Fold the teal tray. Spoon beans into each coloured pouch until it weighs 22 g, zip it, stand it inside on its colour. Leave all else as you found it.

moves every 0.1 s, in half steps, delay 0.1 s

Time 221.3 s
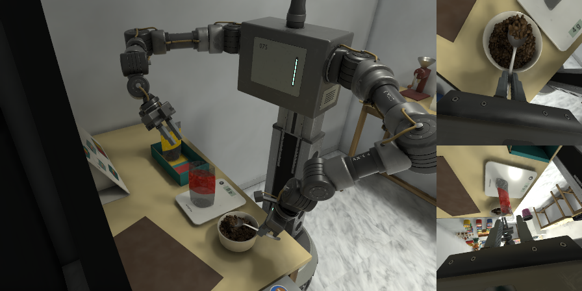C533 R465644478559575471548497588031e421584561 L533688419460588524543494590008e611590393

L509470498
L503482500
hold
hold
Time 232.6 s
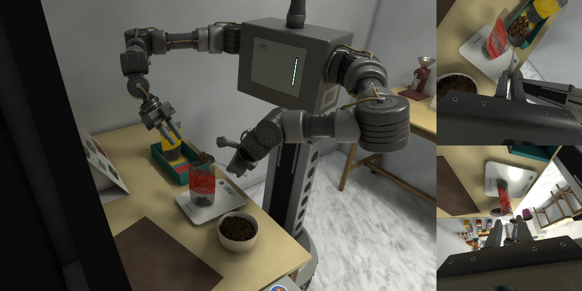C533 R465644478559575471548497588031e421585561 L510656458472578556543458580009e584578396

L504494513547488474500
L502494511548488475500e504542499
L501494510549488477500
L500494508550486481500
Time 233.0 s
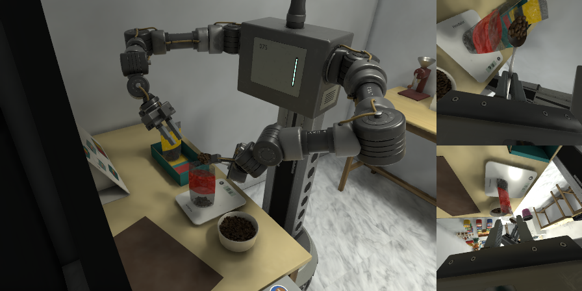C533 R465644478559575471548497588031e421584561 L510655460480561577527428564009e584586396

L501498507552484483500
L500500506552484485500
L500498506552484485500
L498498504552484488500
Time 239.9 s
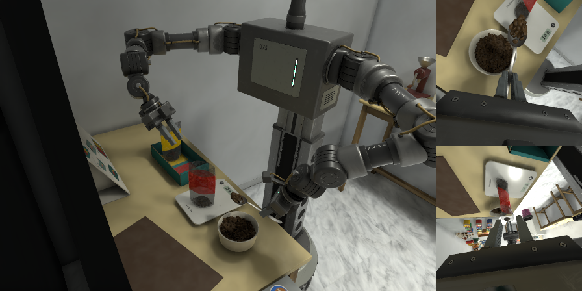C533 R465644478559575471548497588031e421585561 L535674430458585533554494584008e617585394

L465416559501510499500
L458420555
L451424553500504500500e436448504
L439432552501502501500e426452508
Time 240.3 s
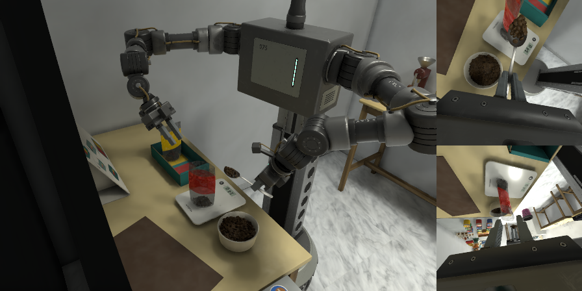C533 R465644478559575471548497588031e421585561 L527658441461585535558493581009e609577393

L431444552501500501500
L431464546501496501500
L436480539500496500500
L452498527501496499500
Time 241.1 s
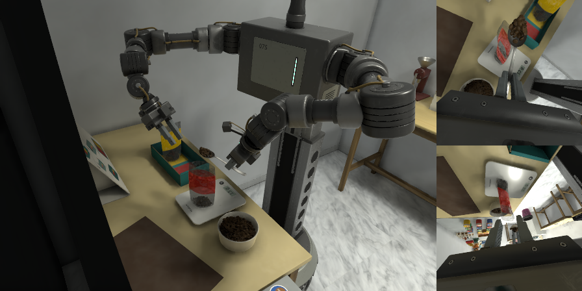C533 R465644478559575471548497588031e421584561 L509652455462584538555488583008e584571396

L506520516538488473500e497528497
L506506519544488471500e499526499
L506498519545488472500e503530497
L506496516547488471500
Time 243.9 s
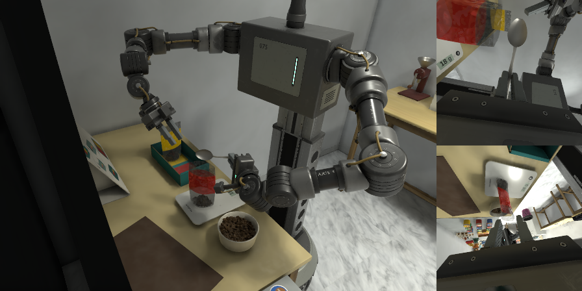C533 R465644478559575471548497588031e421584561 L510645461473515595506402517009e594610398

L529472460445518490500
L541490441440522484500
L550500427433526480500e456348508
L555512420427530480500
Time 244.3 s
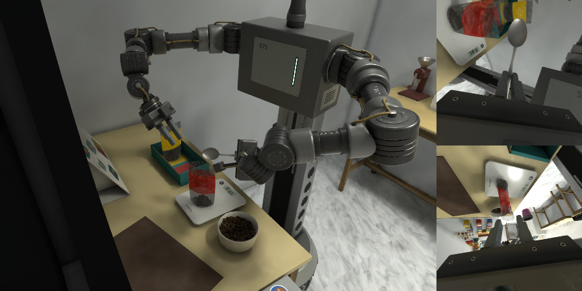C533 R465644478559575471548497588031e421584561 L516641452488552585504415553009e590585395

L556524419426532481500
L558538415426534481500
L558550412429536481500
L558564409430540483500
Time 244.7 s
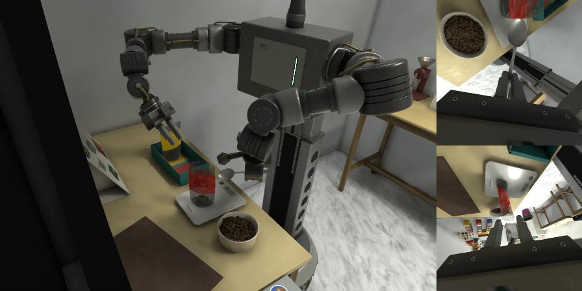C533 R465644478559575471548497588031e421584561 L527646436512586550510449586009e580560400

L557572411433542483500e435492529
L549570423441540486500e442514523
L538568438454534488500
L529570460471522492500
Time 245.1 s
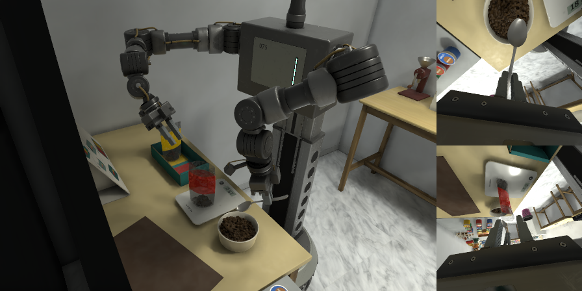C533 R465644478559575471548497588031e421584561 L538659420529596505531486594009e568556405

L518572481486510497500
L509570495
L503566500501502501500e496558490
L494554505504500504500e505556487
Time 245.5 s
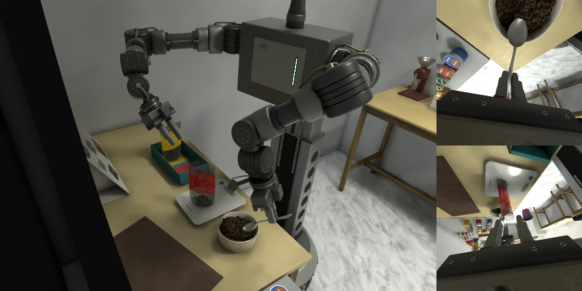C533 R465644478559575471548497588031e421584561 L541672416531595493537494593009e562564406

L488544508503500506500e505550490
L483538508501500507500e499536496
L480536510502500509500
L475534512506500516500
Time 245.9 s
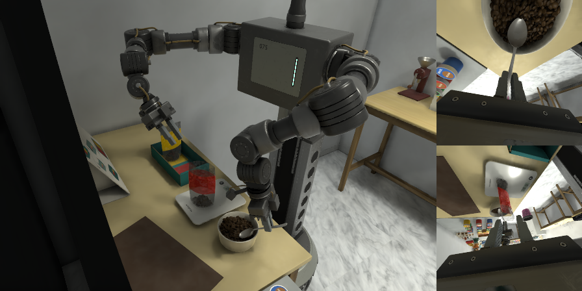C533 R465644478559575471548497588031e421584561 L538681417528596495538494592009e562574405

L474532513510500520500e532534482
L474526513515500532500e568538465
L475520512519500542500e596538456
L486510505520500546500
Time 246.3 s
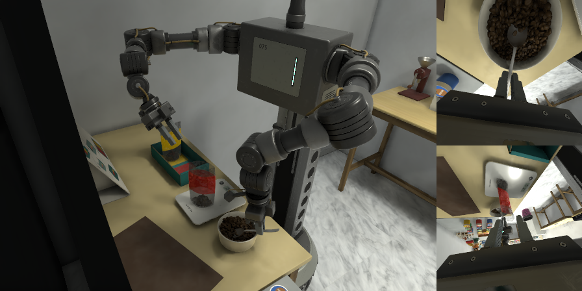C533 R465644478559575471548497588031e421585561 L533687419512599503539493592009e568580402

L497504503522500548500
L504498499522500548500
L509496498523500549500
L510494496522500548500
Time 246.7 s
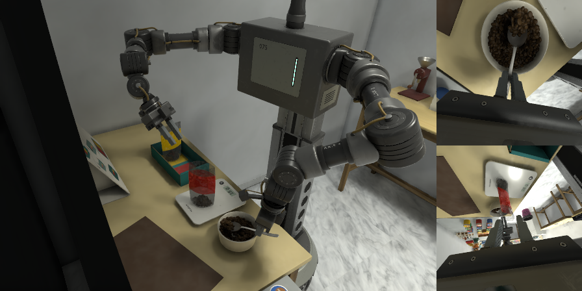C533 R465644478559575471548497588031e421585561 L532688420480597517541493591009e592586394

L514492495520498546500
L513478494513500532500
L514468495
L506472497
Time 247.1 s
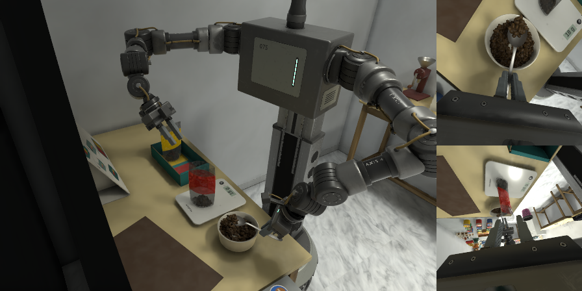C533 R465644478559576471548497588031e421585561 L535685418456586527543494590009e616592394

hold
hold
hold
hold
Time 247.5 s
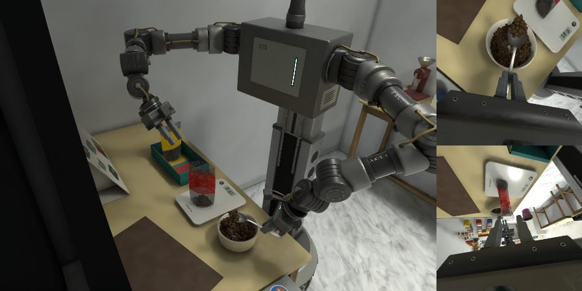C533 R465644478559575471548497588031e421585561 L535683418456586527543494590009e619590394

hold
L501496513501504501500
L501490528501508501500
L501476543500514500500
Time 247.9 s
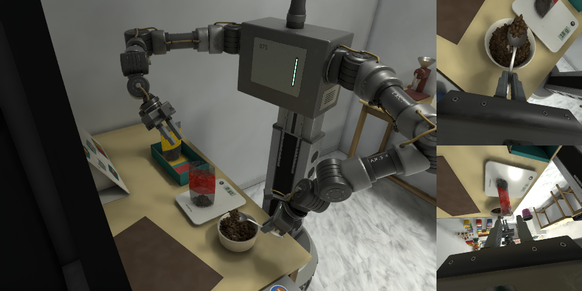C533 R465644478559575471548497588031e421585561 L536683420456586528544493589009e619590394

L496462552500516500500e483474496
L489442559500516500500
L481428563500516500500
L473418562500514500500
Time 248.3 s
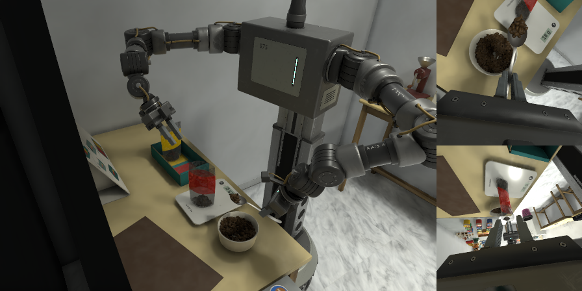C533 R465644478559575471548497588031e421584561 L534674430459586532553494584009e616586394

L465418559501510499500
L456420556501506499500
L451424553
L439432552e427450506
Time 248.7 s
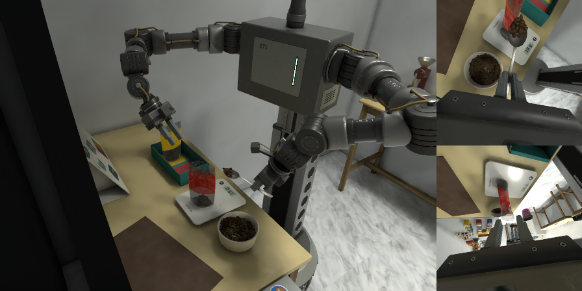C533 R465644478559575471548497588031e421584561 L527658441462586535558493581009e608577393

L434444552
L430462548500498500500
L436480539501496501500
L452500527503496500500
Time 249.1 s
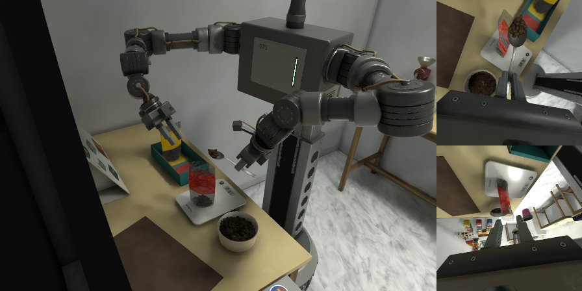C533 R465644478559575471548497588031e421585561 L514648451462586534558493581009e592569395

L471514518504496499500
L488530514510494493500
L498538510517492490500
L506534513529490482500
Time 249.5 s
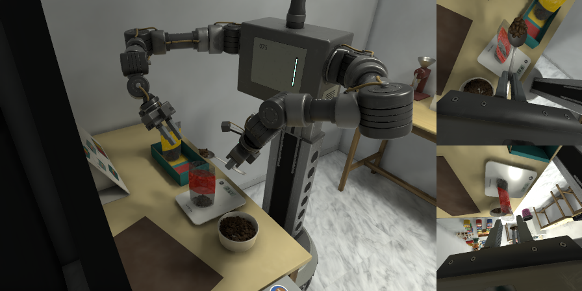C533 R465644478559575471548497588031e421584561 L509652455463585537554487583009e583571397

L509520516537488475500e499526499
L508506517544488471500
L505498517545488470500
L505496514547488471500
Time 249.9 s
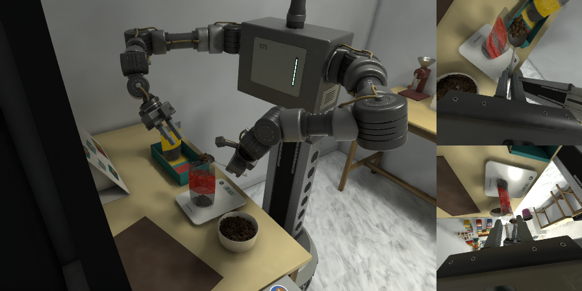C533 R465644478559575471548497588031e421584561 L510656458474579556543458580008e583577396

L504494513547488474500
L502494511548486475500
L501494510549486477500
L500496508550486481500
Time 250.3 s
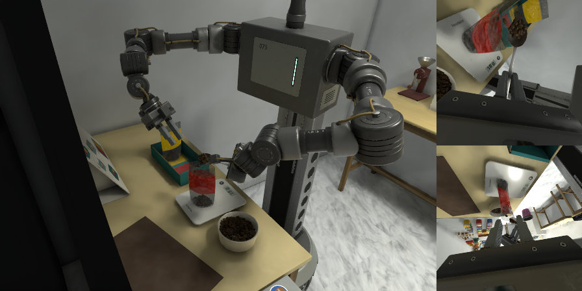C533 R465644478559575471548497588031e421584561 L510655460481561577526427564009e584586396

L500496508550486484500
L500498506552486485500
L500498506552484485500
L498498504553484487500
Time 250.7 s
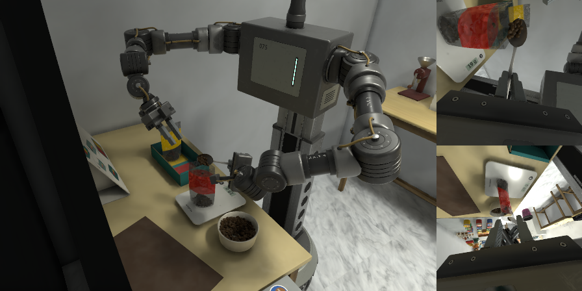C533 R465644478559575471548497588031e421584561 L510654462479534592512408536009e587599397

L498498504553484490500
L499498501549486491500
L500498500541488492500
L500498500526492496500
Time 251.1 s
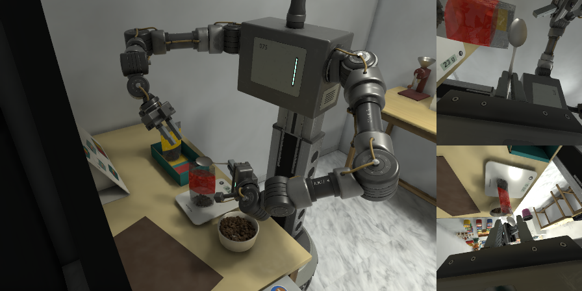C533 R465644478559575471548497588031e421584561 L510654462470503595502400504009e593616400

hold
hold
hold
hold
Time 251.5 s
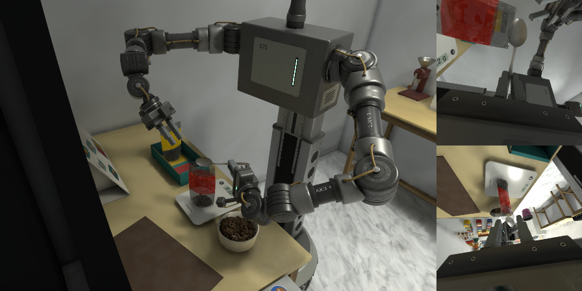C533 R465644478559575471548497588031e421584561 L510654462468496595501400496009e596622403

hold
hold
hold
hold
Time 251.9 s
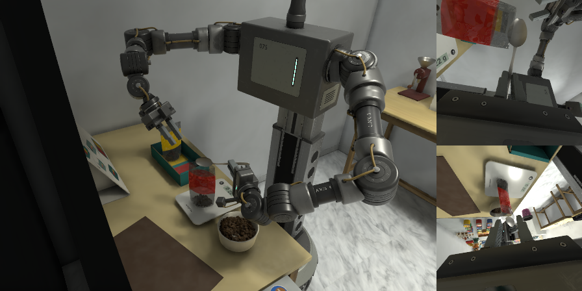C533 R465644478559575471548497588031e421584561 L510654462468496595501400496009e596622403

R501498499500500500535 L500496500497500500500
R509486489497496500500 L500478500484504503500
R520472477493492501500 L500456497469508507500
R542460460490488504500 L502442493456512508500
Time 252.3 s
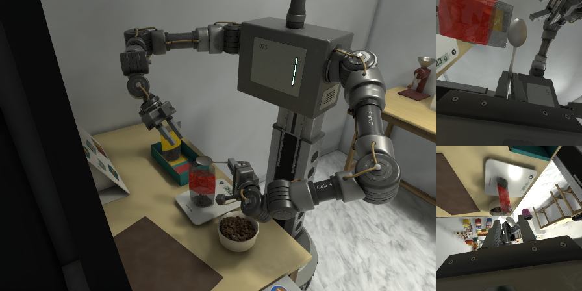C533 R466642477559575471547498588044e421584561 L510651462469502595502400502009e596620402

R562462449490484507500 L506444489453512508500
R580482446495480510500e524474416 L525466483463504501500
R586510449502478511500e532482401 L547492471475496496500
R584538459508482515500 L572512448479486489500
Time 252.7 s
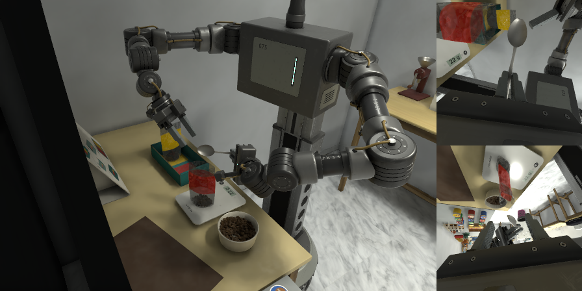C533 R478637468559577474536504593066e424580549 L512643460474528592505405530009e595601396

R578554467511484515500 L583514430481480488500
R559556482509488513500 L568512430486478488500e594466496
R539544489508492509500 L541508441495480491500
R517526498504496504500 L516504464500488494500
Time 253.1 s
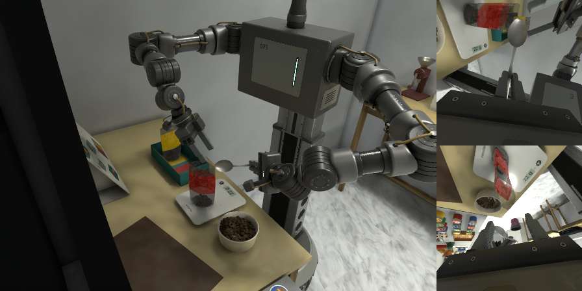C533 R493647461554583485526501597066e432581531 L527645447464540585494409540009e613595394

hold
R499502501
hold
hold
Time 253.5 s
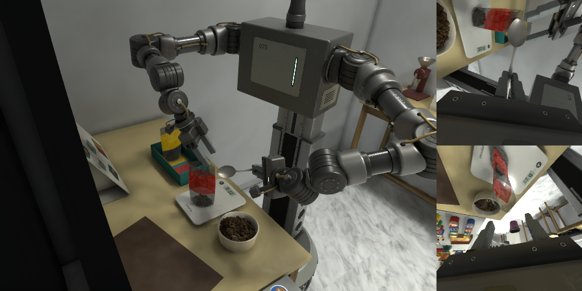C533 R494649461553584487525500597066e434582528 L528646444462540584490409539009e617593394

hold
R500522500500502500500
R499544499
R497560500500504500500
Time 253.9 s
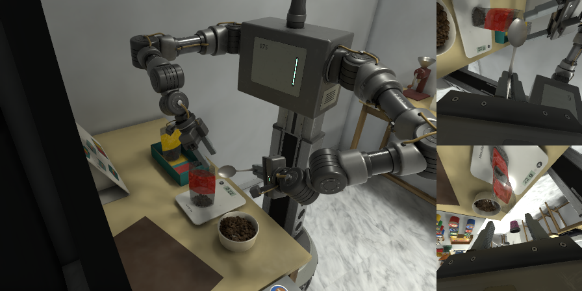C533 R494652461553584487525500597066e434583528 L528645444462540584490409539009e617593394

R499560499
R500560500500504500500
R501554501
R500536500499502501500
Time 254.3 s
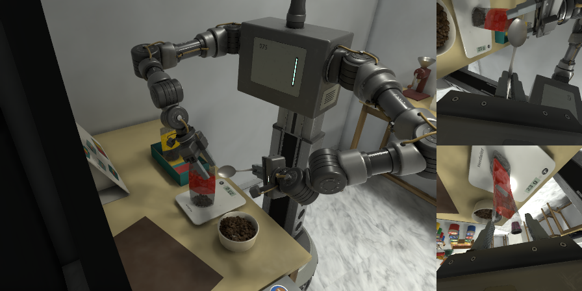C533 R494664461553584486527499596066e435591528 L528645444462540584490409539009e617593394

hold
hold
hold
hold
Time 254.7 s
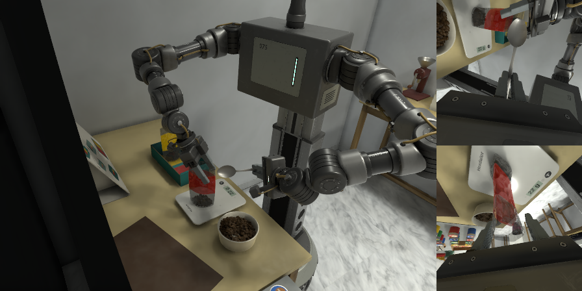C533 R494667461552584485528500596066e435594528 L528645444462540584490409539009e617593394

hold
R500500500500500500460
R501500501500500500460
R501500501500500500460
hold
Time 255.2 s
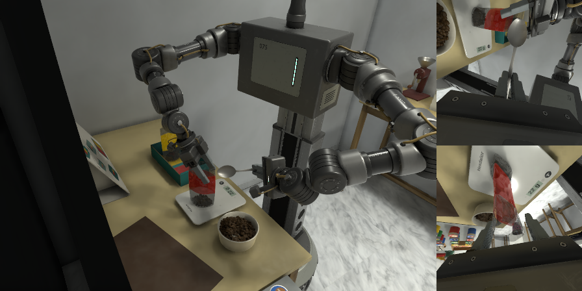C533 R494667461552584485528500596065e435594528 L528645444462540584490409539009e617593394

R500498500500500500460
R499498501500500500490
R500500500500500500490
R500500500500500500492
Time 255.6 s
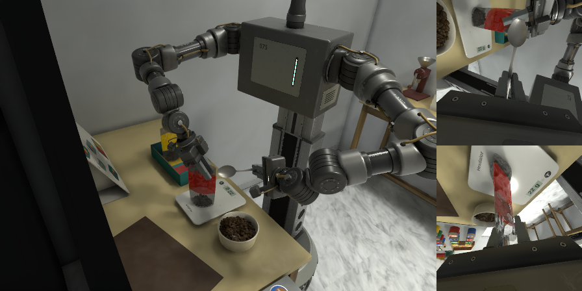C533 R494667461552584485528500596016e435594528 L528645444462540584490409539009e617593394

R500500500500500500492
hold
R500500500500500500495
hold
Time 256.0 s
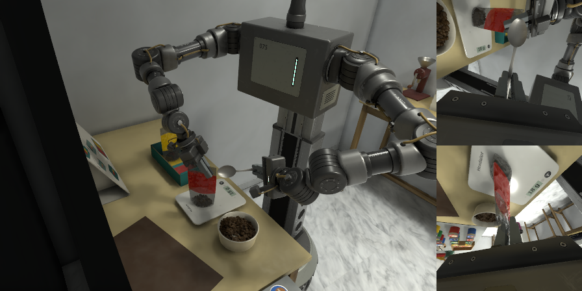C533 R494667461552584485528500596005e435594528 L528645444462540584490409539009e617593394

hold
hold
hold
hold
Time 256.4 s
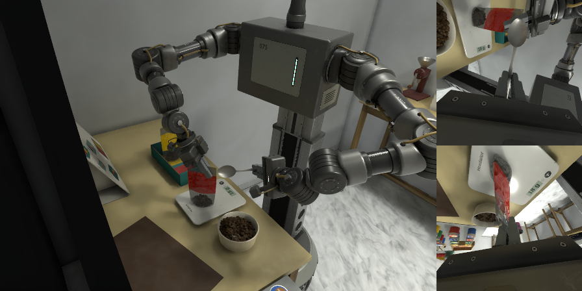C533 R494667461552584485528500596002e435594528 L528645444462540584490409539009e617593394

hold
hold
R500500500500500500534
hold
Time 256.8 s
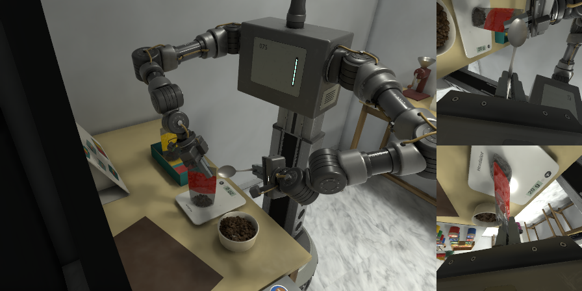C533 R494667461552584485528500596002e435594528 L528645444462540584490409539009e617593394

hold
hold
hold
hold
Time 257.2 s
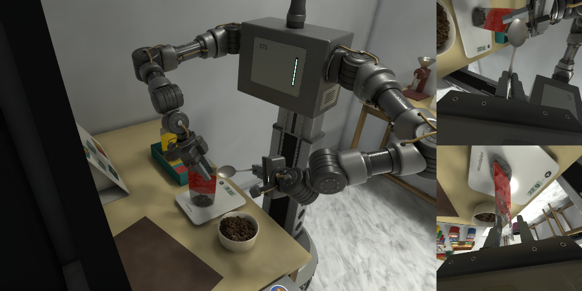C533 R494667461552584485528500596036e435594528 L528645444462540584490409539009e617593394

hold
R507498499
R516498497
R524500494
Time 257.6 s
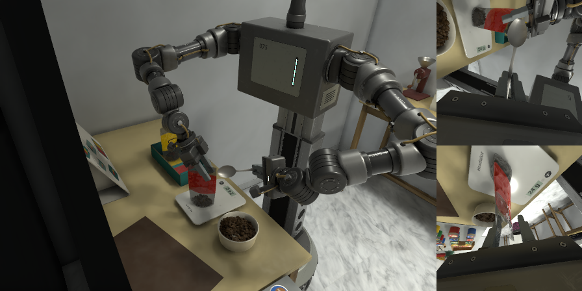C533 R494667461552584485528500596036e435594527 L528645444462540584490409539009e617593394

R529500493
R524500494e509500486
Re505494490
hold
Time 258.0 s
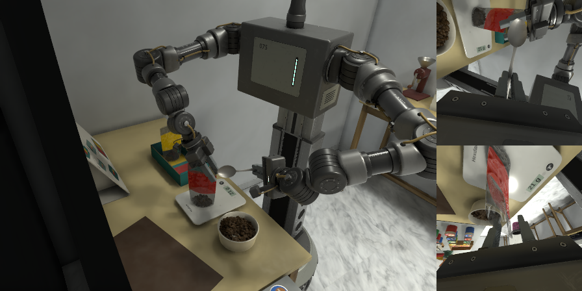C533 R499667459552584485528500596036e437594525 L528645444462540584490409539009e617593394

hold
hold
hold
hold
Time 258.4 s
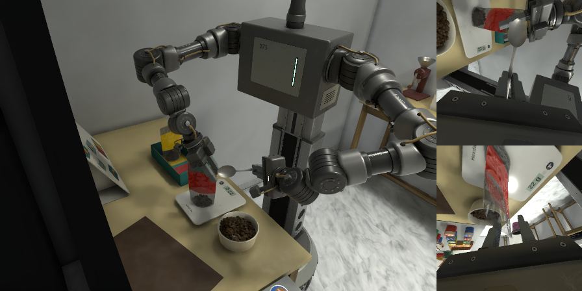C533 R499667459552584485528500596036e437594525 L528645444462540584490409539009e617594394

hold
R500500500500500500464
hold
hold
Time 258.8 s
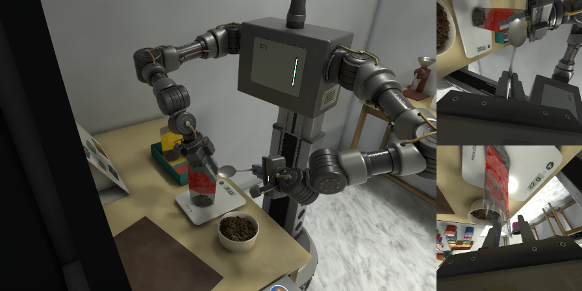C533 R499667459552584485528500596036e437594525 L528645444462540584490409539009e617594394

hold
hold
hold
hold
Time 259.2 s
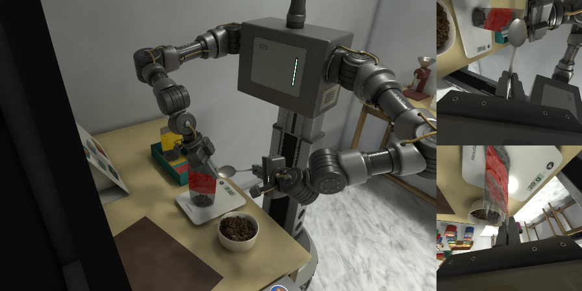C533 R499667459552584485528500596001e437594524 L528645444462540584490409539009e617594394

hold
hold
hold
hold
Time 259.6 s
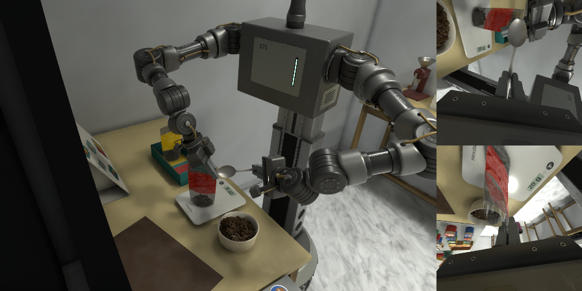C533 R499667459552584485528500596001e437594524 L528645444462540584490409539009e617594394

hold
R500500500500500500535
hold
hold
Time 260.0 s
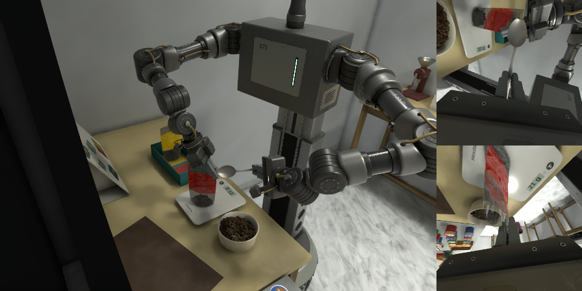C533 R499667459552584485528500596001e437594524 L528645444462540584490409539009e617594394

hold
hold
hold
R500498503
